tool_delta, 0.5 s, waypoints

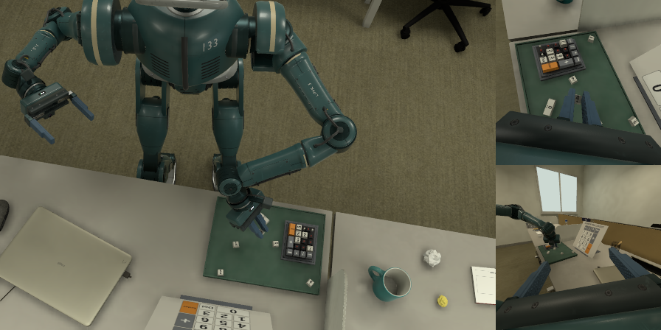R -350 1101 599, 74 7 -67, -64 -25 -73, 110. L 155 1292 398, 49 78 -38, -62 0 -79, 14. Base. Camera 2117, 8 90 42, 100 -9 0

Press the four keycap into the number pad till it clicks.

R500500500 L566451551457500555496 B500500500
